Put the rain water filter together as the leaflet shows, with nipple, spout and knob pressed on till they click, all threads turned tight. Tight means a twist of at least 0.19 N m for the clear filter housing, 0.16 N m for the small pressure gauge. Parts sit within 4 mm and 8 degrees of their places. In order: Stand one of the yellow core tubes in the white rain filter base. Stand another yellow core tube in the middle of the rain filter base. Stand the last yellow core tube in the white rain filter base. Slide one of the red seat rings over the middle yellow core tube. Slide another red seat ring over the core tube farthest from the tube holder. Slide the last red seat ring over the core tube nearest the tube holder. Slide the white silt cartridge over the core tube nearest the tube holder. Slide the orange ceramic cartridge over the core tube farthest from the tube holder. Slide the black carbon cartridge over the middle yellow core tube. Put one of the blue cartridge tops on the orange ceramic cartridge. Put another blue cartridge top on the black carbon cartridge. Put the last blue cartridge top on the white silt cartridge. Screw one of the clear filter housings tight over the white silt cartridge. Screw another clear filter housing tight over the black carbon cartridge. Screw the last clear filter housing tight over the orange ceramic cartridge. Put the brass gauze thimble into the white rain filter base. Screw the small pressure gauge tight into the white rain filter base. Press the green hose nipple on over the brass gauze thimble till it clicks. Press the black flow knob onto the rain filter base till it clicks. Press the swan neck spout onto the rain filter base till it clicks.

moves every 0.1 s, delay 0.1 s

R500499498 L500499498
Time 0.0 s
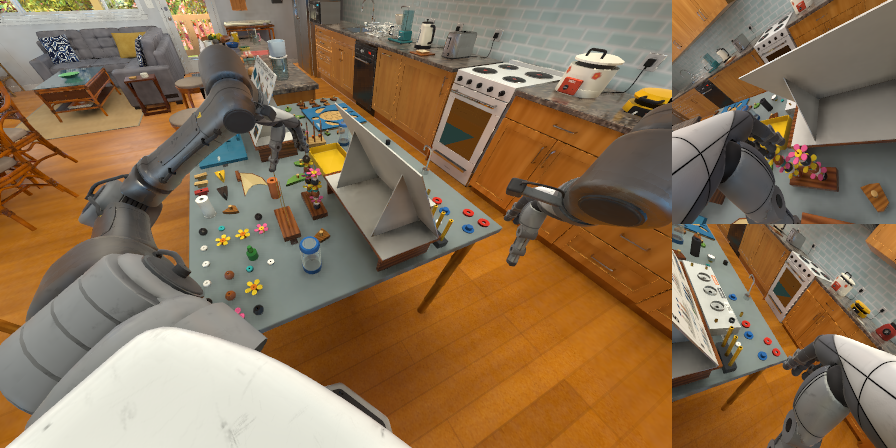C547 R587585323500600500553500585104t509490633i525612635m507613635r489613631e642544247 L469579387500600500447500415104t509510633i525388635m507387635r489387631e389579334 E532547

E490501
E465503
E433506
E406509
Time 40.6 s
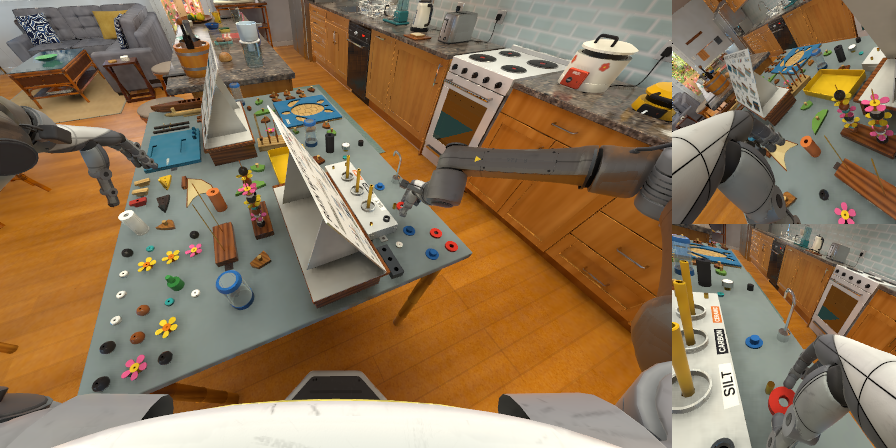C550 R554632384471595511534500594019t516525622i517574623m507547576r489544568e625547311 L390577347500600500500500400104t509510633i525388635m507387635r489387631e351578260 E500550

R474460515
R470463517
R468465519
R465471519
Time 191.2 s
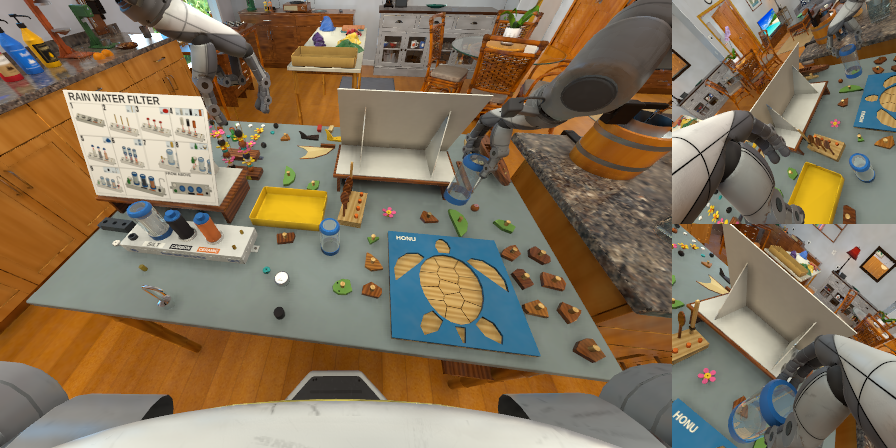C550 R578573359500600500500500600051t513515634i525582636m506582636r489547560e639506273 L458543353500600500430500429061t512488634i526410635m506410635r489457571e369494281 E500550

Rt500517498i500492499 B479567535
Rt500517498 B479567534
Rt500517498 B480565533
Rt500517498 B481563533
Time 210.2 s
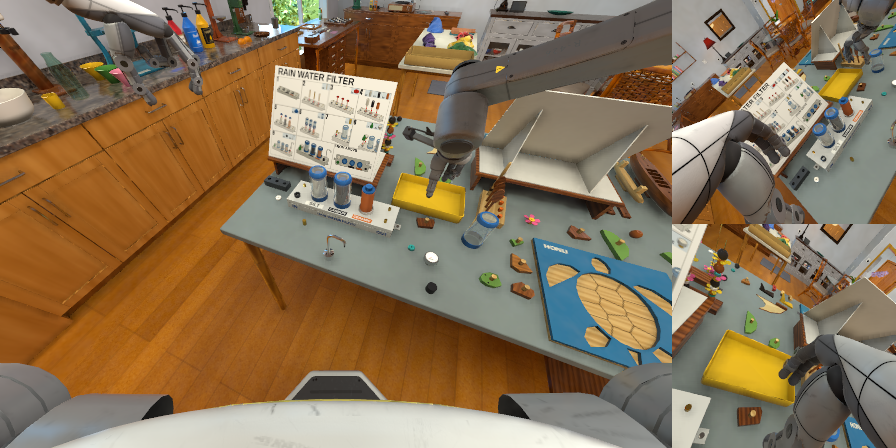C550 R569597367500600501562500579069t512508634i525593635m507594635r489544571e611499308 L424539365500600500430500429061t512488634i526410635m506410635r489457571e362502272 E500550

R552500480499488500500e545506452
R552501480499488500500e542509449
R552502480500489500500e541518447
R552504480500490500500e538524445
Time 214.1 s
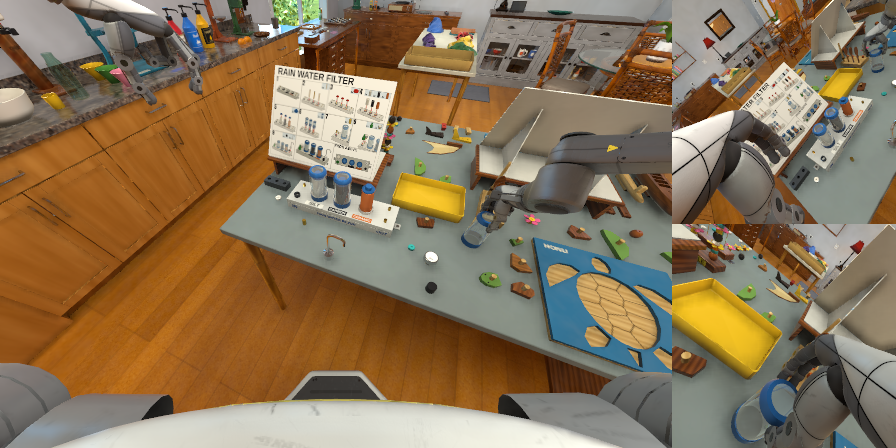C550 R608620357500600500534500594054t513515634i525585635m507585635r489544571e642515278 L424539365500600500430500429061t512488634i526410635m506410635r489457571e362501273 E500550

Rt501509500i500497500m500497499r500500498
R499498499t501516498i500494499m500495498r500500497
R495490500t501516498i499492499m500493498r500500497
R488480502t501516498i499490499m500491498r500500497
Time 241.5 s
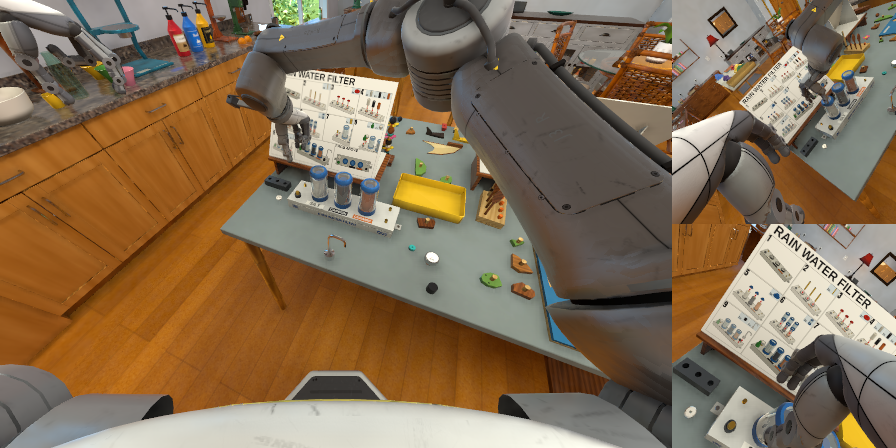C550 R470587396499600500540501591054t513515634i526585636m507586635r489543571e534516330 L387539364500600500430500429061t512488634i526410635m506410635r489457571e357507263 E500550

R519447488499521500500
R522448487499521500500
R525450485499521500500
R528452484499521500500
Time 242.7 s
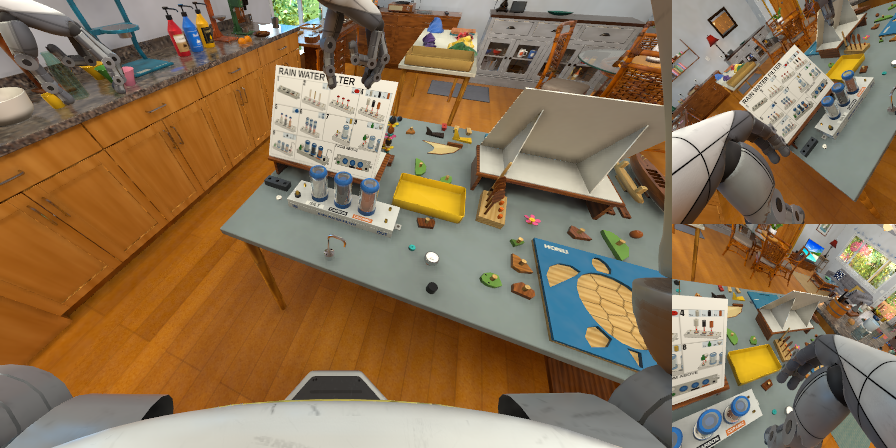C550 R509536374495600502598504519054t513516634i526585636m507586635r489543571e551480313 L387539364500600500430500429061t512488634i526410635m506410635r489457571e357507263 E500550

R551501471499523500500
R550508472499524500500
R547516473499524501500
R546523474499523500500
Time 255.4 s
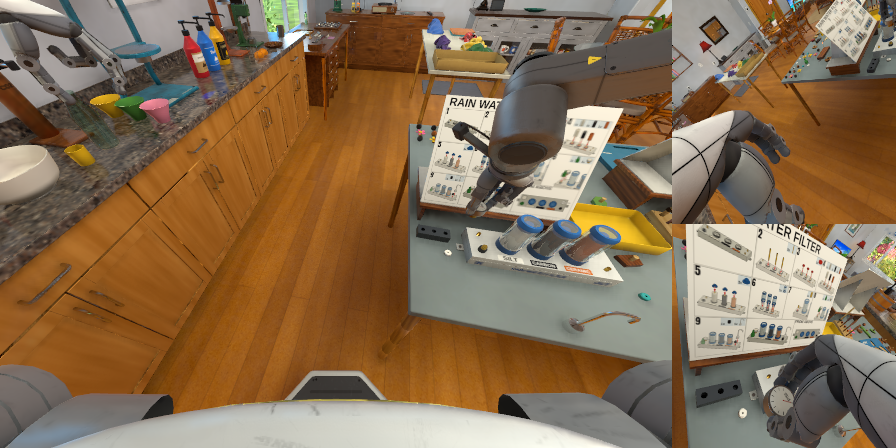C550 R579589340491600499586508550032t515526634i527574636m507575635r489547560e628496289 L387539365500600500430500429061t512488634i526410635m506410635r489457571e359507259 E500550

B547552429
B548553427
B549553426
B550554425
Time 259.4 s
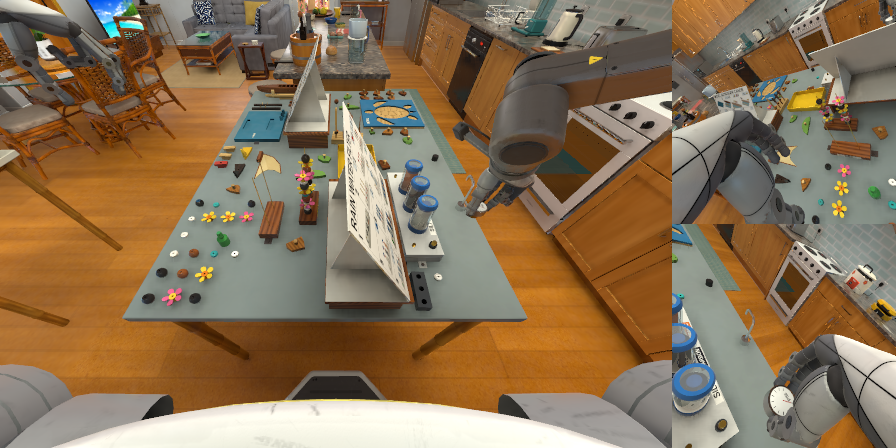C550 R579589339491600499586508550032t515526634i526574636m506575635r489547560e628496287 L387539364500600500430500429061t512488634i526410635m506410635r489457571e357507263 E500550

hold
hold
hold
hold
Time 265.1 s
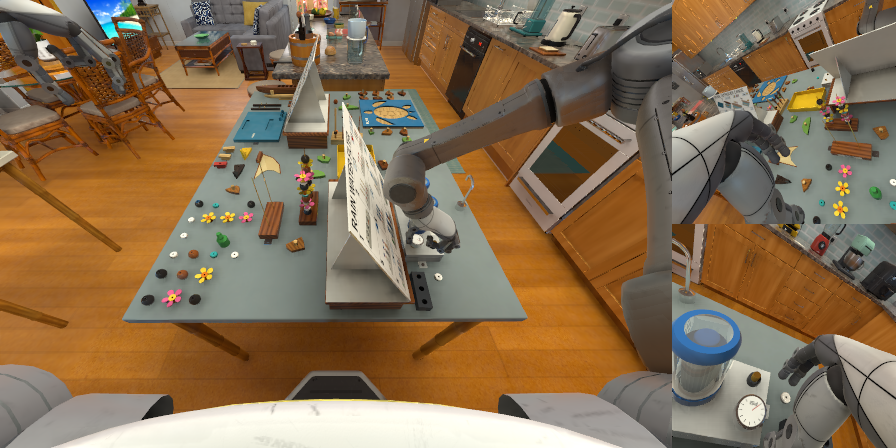C550 R559622337500600506594502466067t512509633i525592636m506593635r489543571e596518326 L387539364500600500430500429061t512488634i526410635m506410635r489457571e357507263 E500550

R497508492500524498500
R500513497
R503514500
R505511503500500501500
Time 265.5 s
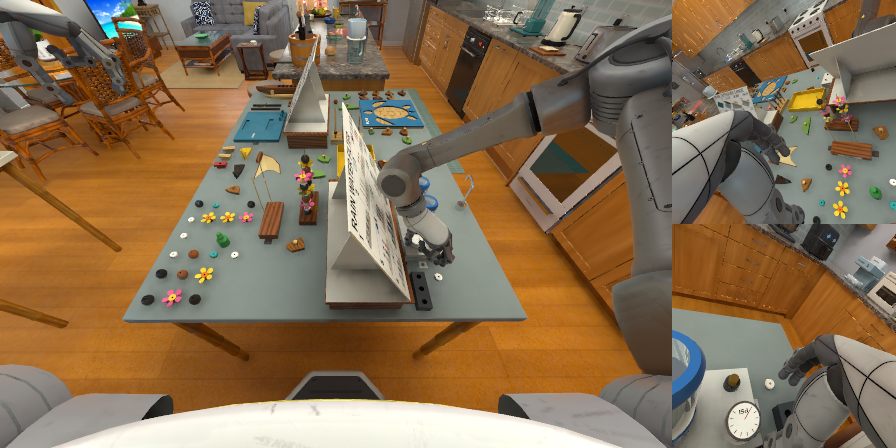C550 R558626334505600505576499434067t512509634i525592636m506593635r489544571e596523327 L387539364500600500430500429061t512488634i526410635m506410635r489457571e357507263 E500550

R505506512
R506502522
R513500522
R522500516
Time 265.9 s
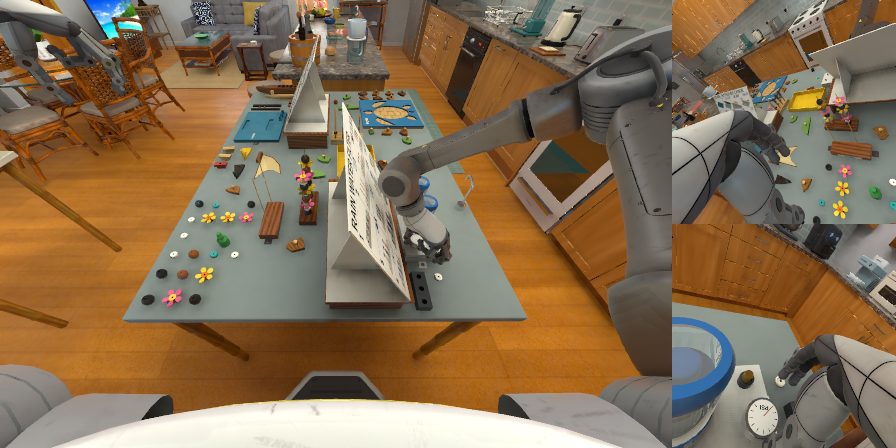C550 R560629339504600505576500435070t511506634i525592636m506593635r489544571e596526328 L387539364500600500430500429061t512488634i526410635m506410635r489457571e357507264 E500550

R528500504t501506501
R529500492t501509501
R520500478t502512501
R506500468t502516501
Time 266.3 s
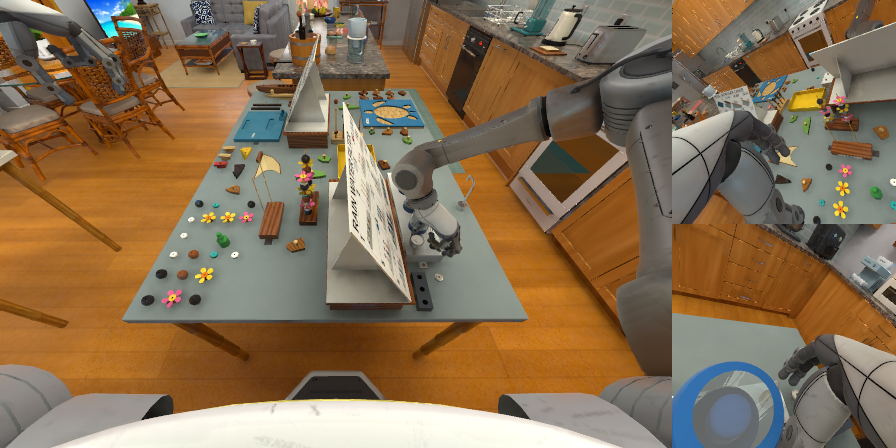C550 R569629343504600506575501434077t510499633i525592636m506593635r489544571e603525324 L387539364500600500430500429061t512488634i526410635m506410635r489457571e357507263 E500550

R487500467t502514500e492499504
R476499478
R472498494t500498500
R474501507t499494500
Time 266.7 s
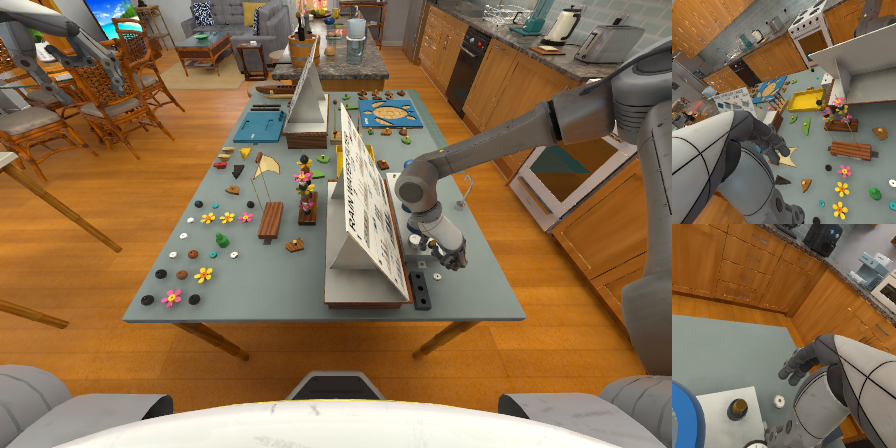C550 R566629333504600506575501434060t513516634i525592636m506593635r489544571e602524325 L387539364500600500430500429061t512488634i526410635m506410635r489457571e356507264 E500550

R486501519t499493500
R500500525t499495500
R514499522t500497500
R523500514
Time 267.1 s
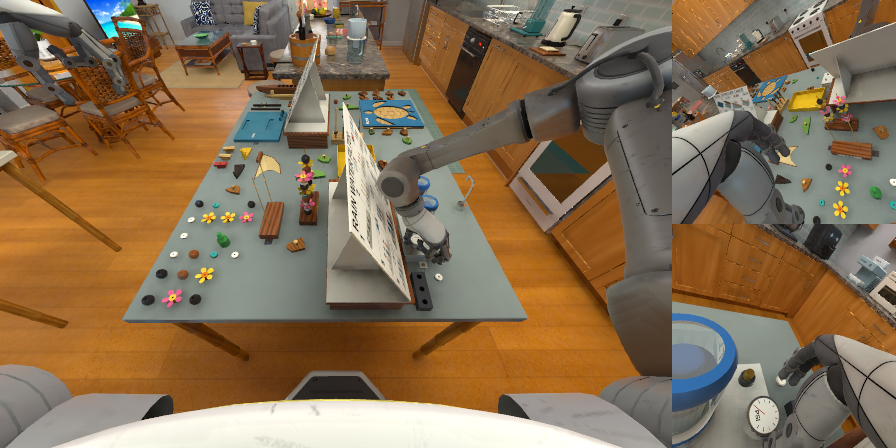C550 R560629340505600505576500435069t511507634i525592636m506593635r489544571e596526328 L387539365500600500430500429061t512488634i526410635m506410635r489457571e357507263 E500550

R528500503
R529500493t501508500
R520500479t502512500
R507499468t502515500
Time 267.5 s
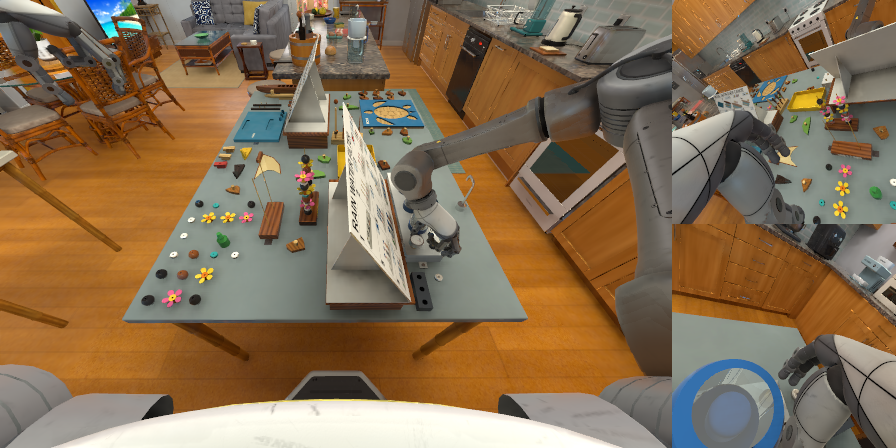C550 R569629343504600506575501434077t510499633i525592636m506593635r489544571e602526324 L387539364500600500430500429061t512488634i526410635m506410635r489457571e357507263 E500550

R489499466t502513500e495498502
R477500474
R483499488t500499500
R494500498t499495501
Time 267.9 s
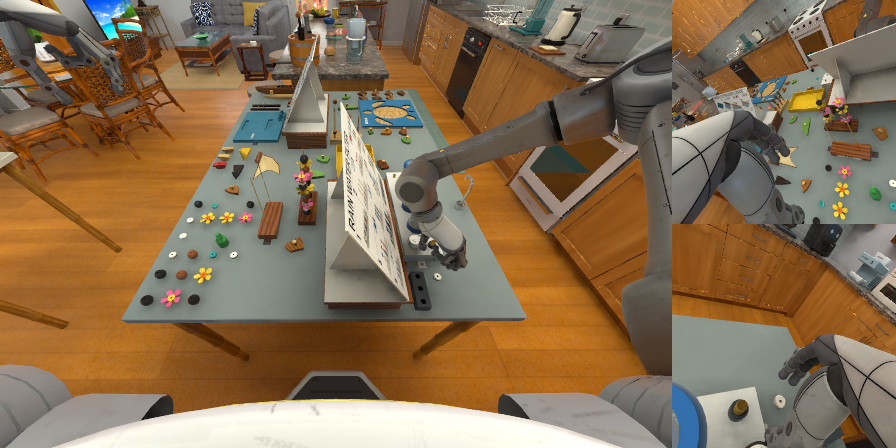C550 R567629333504600506575501434061t513516633i525592636m506593635r489544571e602524325 L387538364500600500430500429061t512488634i526410635m506410635r489457571e356507264 E500550

Rt499494501
hold
R501500499t499496500
R490500503t500497499
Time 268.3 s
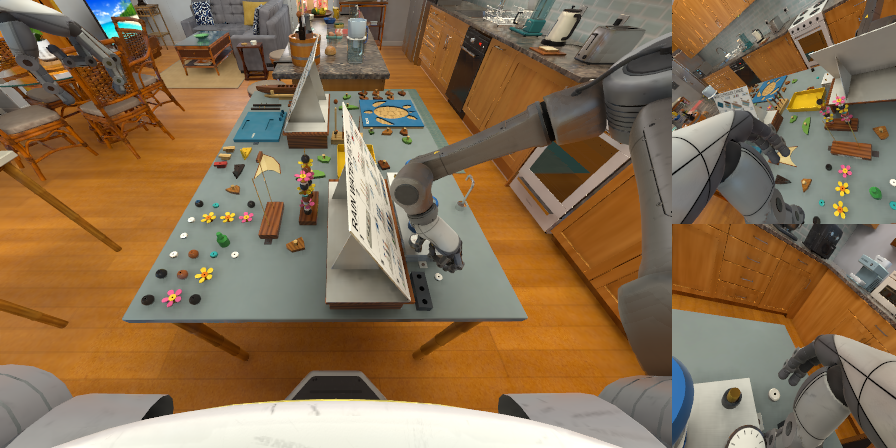C550 R565629332504600505576500435065t512511634i525592636m506593635r489544571e601524325 L387539365500600500430500429061t512488634i526410635m506410635r489457571e357507264 E500550

R481500508
R484499516t499495499
R495499522
R507500521t500499500
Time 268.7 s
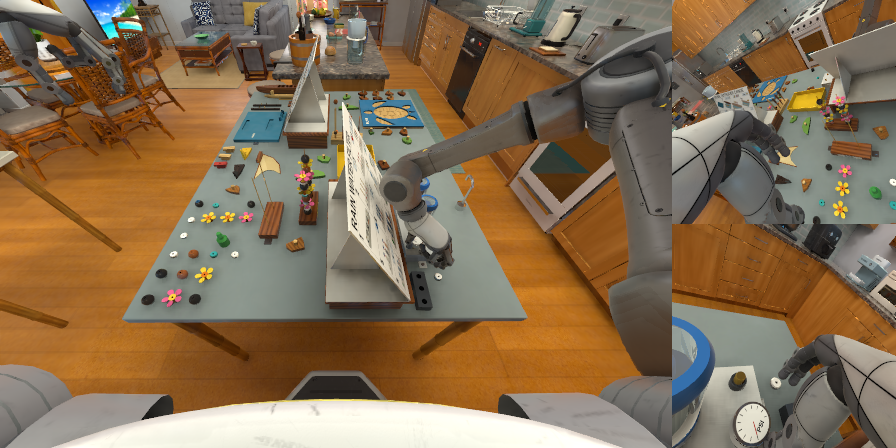C550 R560629336505600505576500435068t512508633i525592636m506593635r489544571e596526328 L387539365500600500430500429061t512488634i526410635m506410635r489457571e357507264 E500550

R517500516t500501501
R523500509
R526500502t501506501
R524500490t502510501
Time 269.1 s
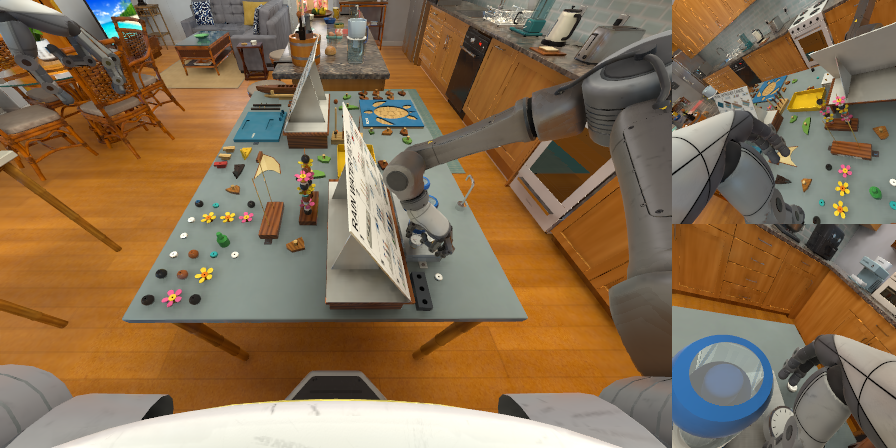C550 R565629344504600505576500435075t511501633i525592636m506593635r489544571e599526327 L387539364500600500430500429061t512488634i526410635m506410635r489457571e357507263 E500550

R519500479t502513501
R507500471t502516501
R492499468t502514500e495498502
R480500476
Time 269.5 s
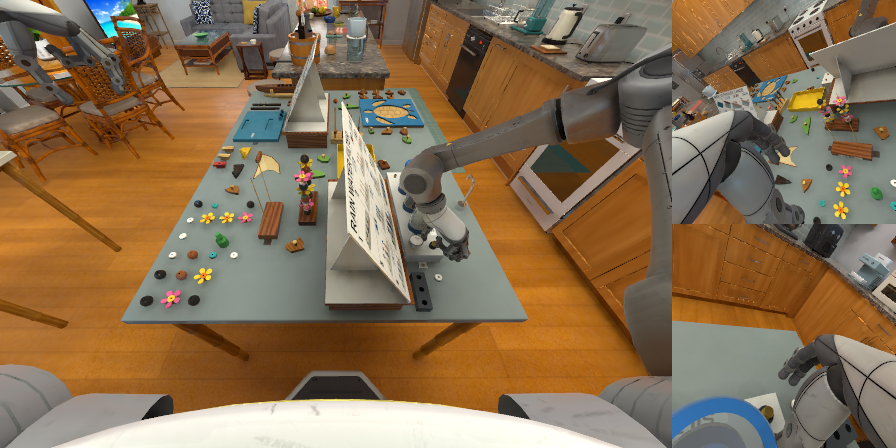C550 R571629338504600506574501433064t512512634i525592636m506593635r489544571e605525322 L387539364500600500430500429061t512488634i526410635m506410635r489457571e356507262 E500550

R475499488t500500499
R476501501t499495500
R480501511t499494500
R491500518t499495500
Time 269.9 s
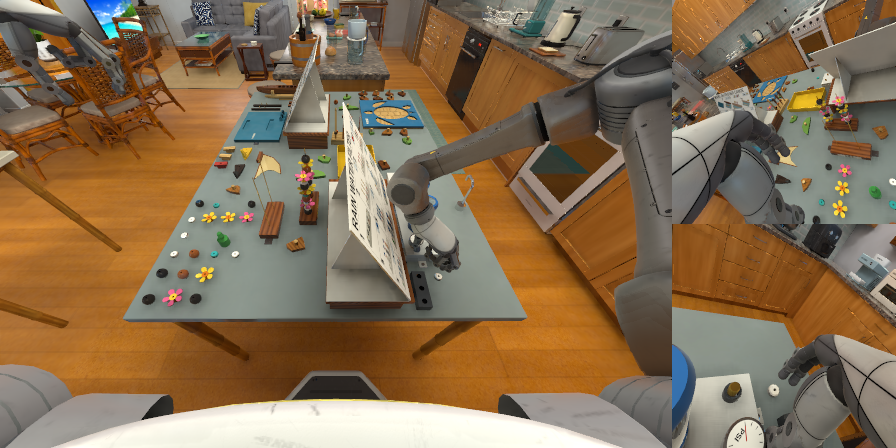C550 R563629333505600505576500434062t513514634i525592636m506593635r489544571e599525327 L387539365500600500430500429061t512488634i526410635m506410635r489457571e357507264 E500550

R502499522t499496500
R512499520t500498500
R520500515
R526500506t501504501
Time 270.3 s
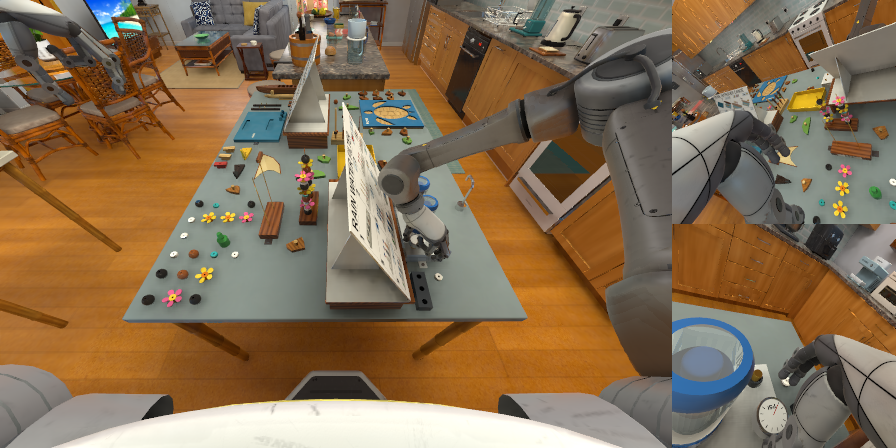C550 R561629342504600505576500435072t511505634i525592636m506593635r489544571e596527328 L387539364500600500430500429061t512488634i526410635m506410635r489457571e357507264 E500550

R528500497t501507501
R523500485t502510501
R515500474t502514501
R500500469t503516501
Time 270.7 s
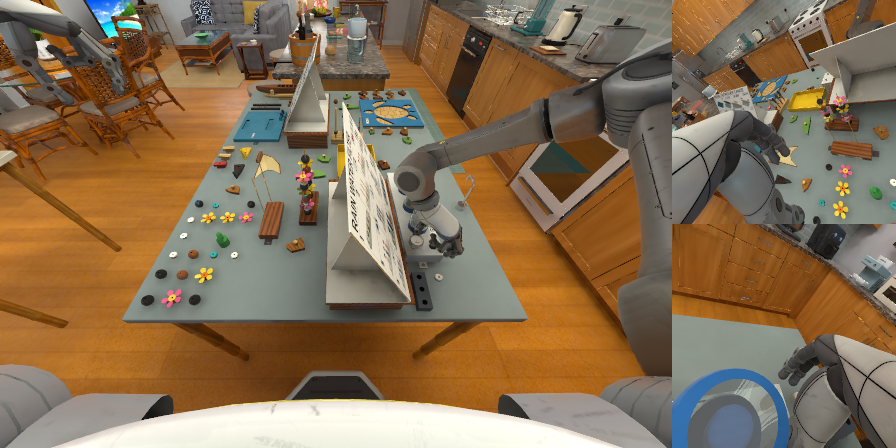C550 R570630342504600506575501434077t510499633i525592636m506593635r489544571e603526324 L387539364500600500430500429061t512488634i526410635m506410635r489457571e357507263 E500550

R485500469t502512500e491500505
R477499482
R476499492t500498500
R484496495t499494500
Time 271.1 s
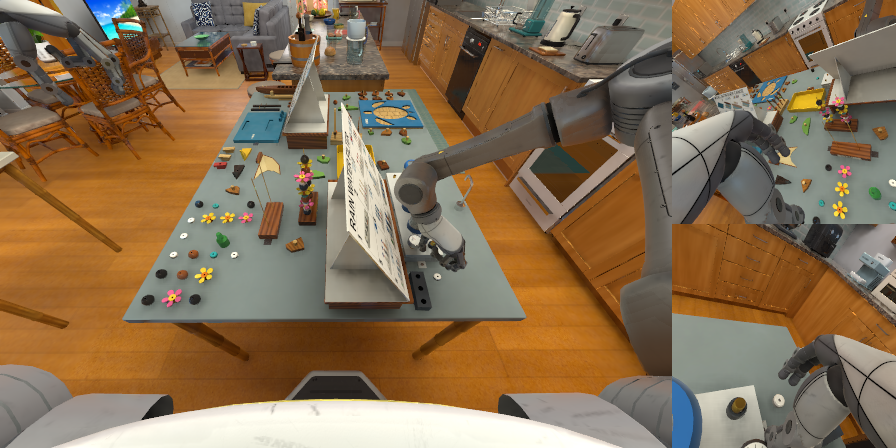C550 R566630333504600506575501434060t513516634i525592636m506593635r489544571e602525325 L387539364500600500430500429061t512488634i526410635m506410635r489457571e356507264 E500550

R495492493t499494500
R500486494t499495500
R501484497500497501500
R501489504500483501500t500499500
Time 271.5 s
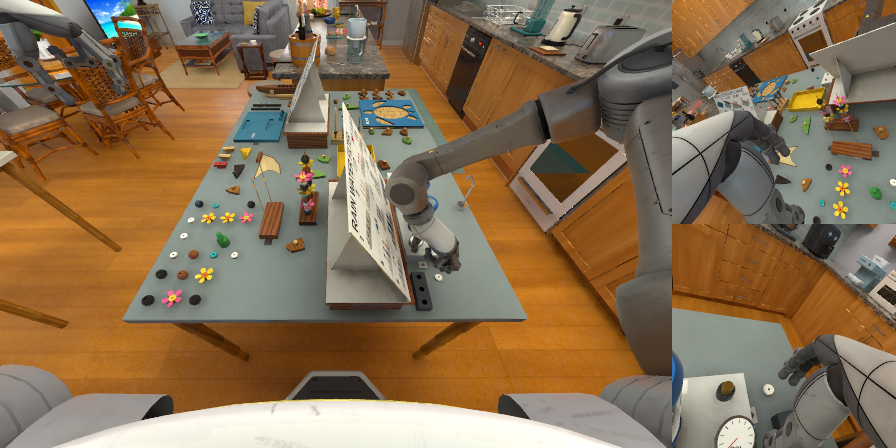C550 R562627331505600505576500434066t512510634i525592636m506593635r489544571e600523325 L387539364500600500430500429061t512488634i526410635m506410635r489457571e357507263 E500550

R501495512499468502500
R500498516499461503500e493489500
R499499516499459503500e496486498
R497499516499459503500e498487497
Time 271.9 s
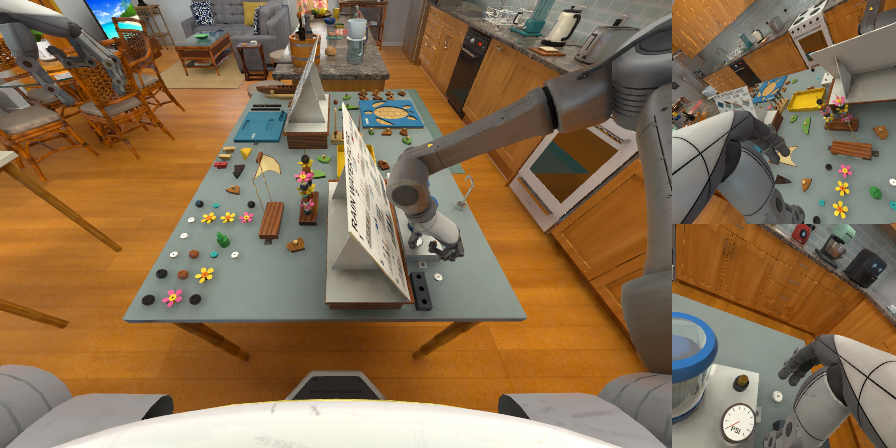C550 R562624335499600505595502468067t512509634i525592636m506593635r489544571e599519325 L387539365500600500430500429061t512488634i526410635m506410635r489457571e357507264 E500550

R495498516500459503500e501489496
R492498516500459503500e503490495
R491499515500462503500e506491494
R494503509500476502500
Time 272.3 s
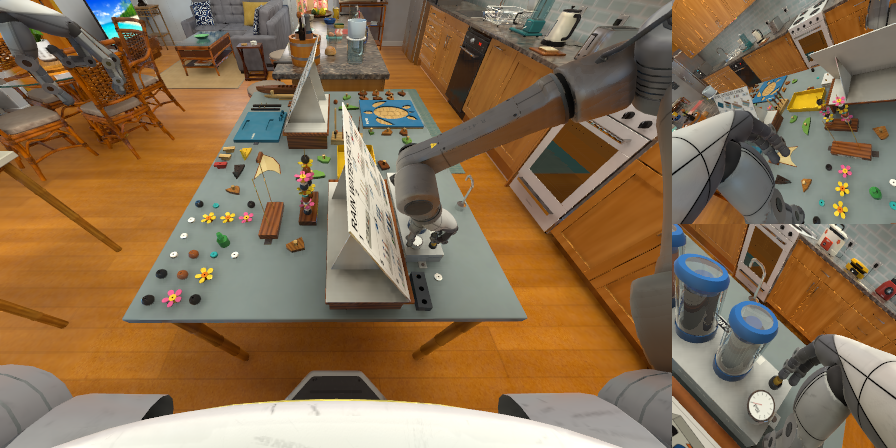C550 R559623342493600501595507529067t512509634i525592636m506593635r489544571e599513323 L387539365500600500430500429061t512488634i526410635m506410635r489457571e357507264 E500550

R498508502500491501500
R501514499
R501518499
R501512499
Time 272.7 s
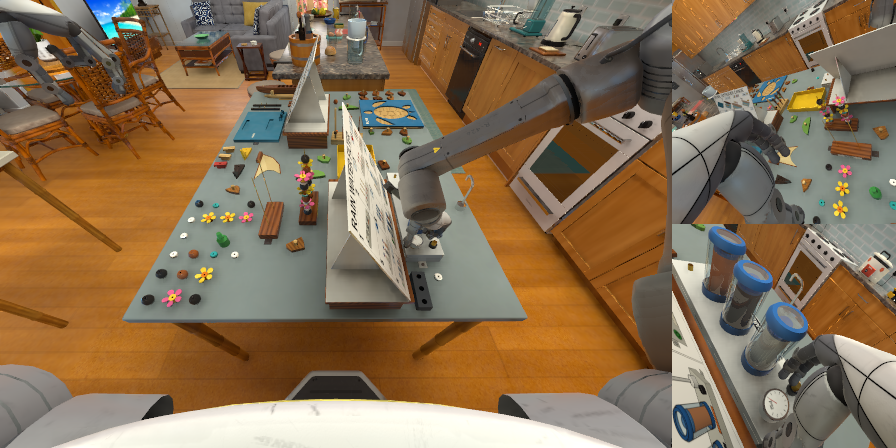C550 R557626345491600498587509549067t512509634i525592636m506593635r489544571e599514323 L387539365500600500430500429061t512488634i526410635m506410635r489457571e357507264 E500550

R501504499
hold
hold
hold
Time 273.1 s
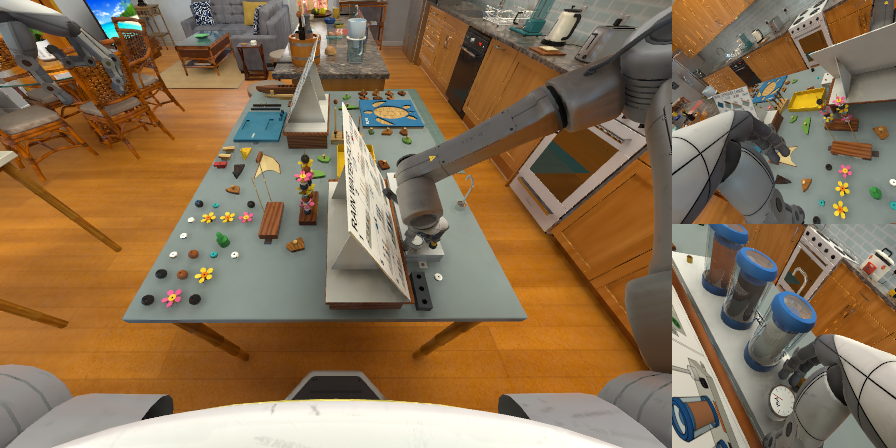C550 R557630345491600499587509549067t512509634i525592636m506593635r489544571e598517324 L387539364500600500430500429061t512488634i526410635m506410635r489457571e357507263 E500550

hold
R501499499t500503500i500497500m500497500
R501498499t501504500i500496500m500495500
Ri500495500
R501498499t500501500i500499500m500499500
R501491499t501511499i500495499m500495499r500500499
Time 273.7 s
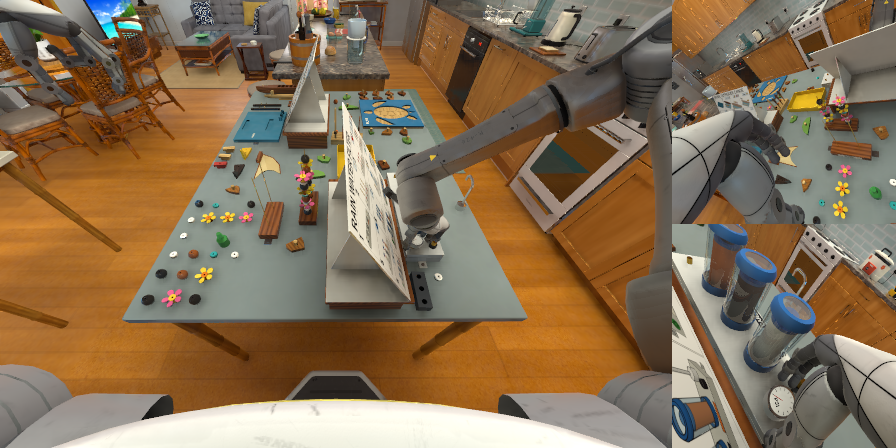C550 R557629345491600499587509549060t512513634i525588636m506589635r489544571e599517324 L387539365500600500430500429061t512488634i526410635m506410635r489457571e357507264 E500550

R501484499t500501500i500499500m500499500r500500501
R501484499t500503500i500497500m500498500r500500501
R503488500t499497500i500501500m500501500
R515493508500500501500
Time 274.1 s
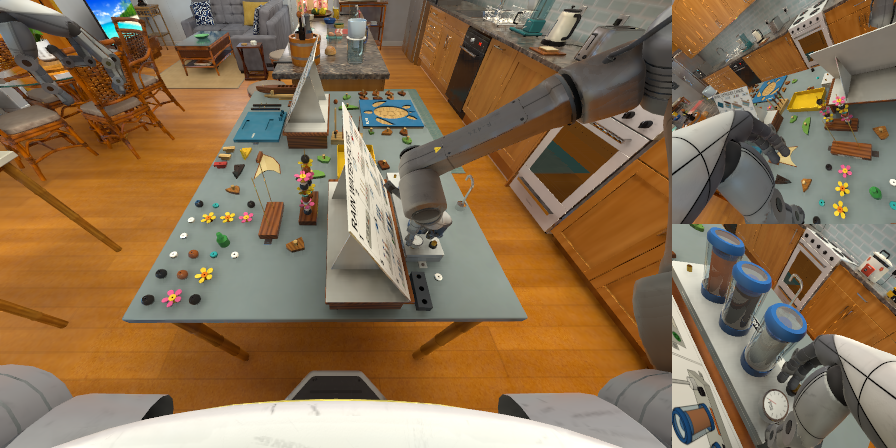C550 R557624345491600499587509549053t513517634i525586635m506587635r489543571e600513322 L387539364500600500430500429061t512488634i526410635m506410635r489457571e357507264 E500550

R529497517501500503500
R536499521501500504500t500499500e529498481
R535501519501501503500
R521508511
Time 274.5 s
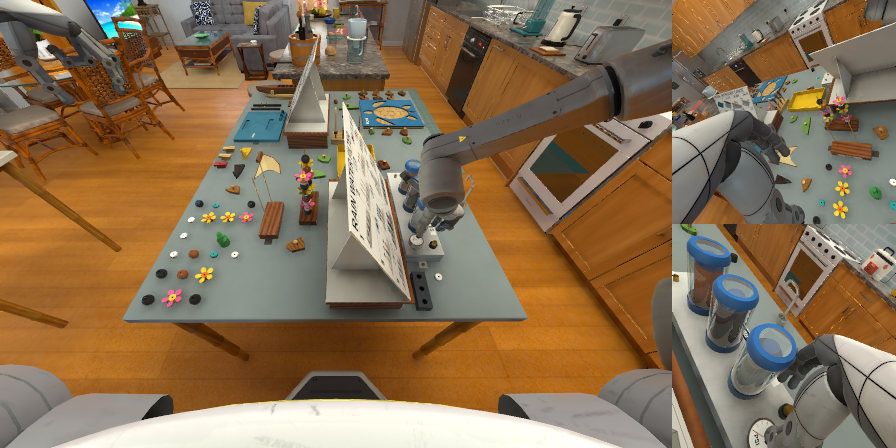C550 R567623351487599499587511549055t513515634i525586635m506587635r489544572e609512316 L387539365500600500430500429061t512488634i526410635m506410635r489457571e357507264 E500550

R507517503501500501500
R499518500
R498515497
R499508487
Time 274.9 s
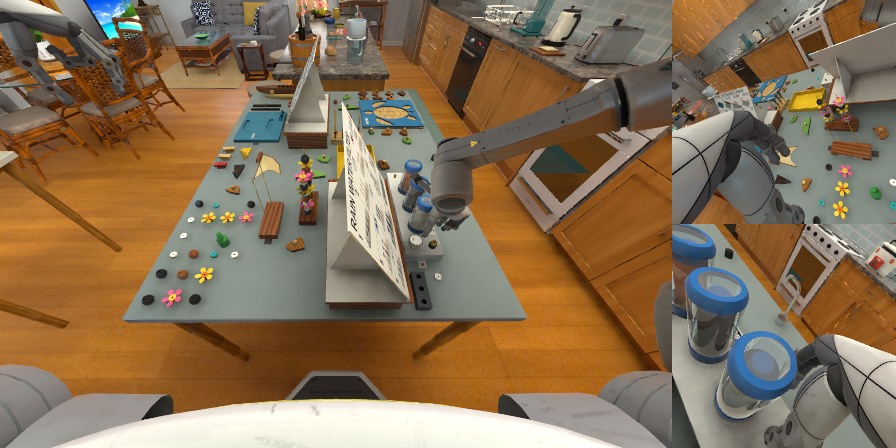C550 R572629355486599500587513548055t513515634i525586635m506587635r489544572e612515315 L387539365500600500430500429061t512488634i526410635m506410635r489457571e357507264 E500550

R500503476
R497500472
R496499475
R506497493e502496497
